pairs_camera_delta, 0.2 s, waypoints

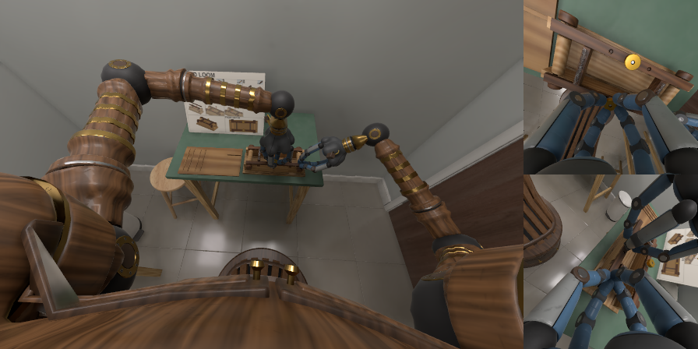R 182 -53 772, -76 30 57, 5 -85 52, 7, tips 0 -14 179, 11 -1 178, 2 13 180, -6 0 172. L 59 -61 770, 0 53 85, 42 -77 48, 18, tips 0 19 178, 19 -5 178, -5 -19 178, -18 4 177. Base. Camera 721, 0 -52 -85

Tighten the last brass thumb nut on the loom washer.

R: position x=-1 y=+2 z=+2 rotation rx=-0.1 ry=+0.0 rz=+0.0 grip=-7 thumb thumb_x=+0 thumb_y=+4 thumb_z=-2 index index_x=-4 index_y=+0 index_z=-2 middle middle_x=-1 middle_y=-5 middle_z=-3 ring ring_x=-8 ring_y=+0 ring_z=+5 | L: position x=+0 y=+0 z=+0 rotation rx=+0.0 ry=+3.4 rz=+5.3 grip=-15 thumb thumb_x=+0 thumb_y=-16 thumb_z=-9 index index_x=-22 index_y=+14 index_z=-13 middle middle_x=+11 middle_y=+22 middle_z=-13 ring ring_x=+19 ring_y=-12 ring_z=-11 | base forward=+0 left=+0 turn_left=+0.0
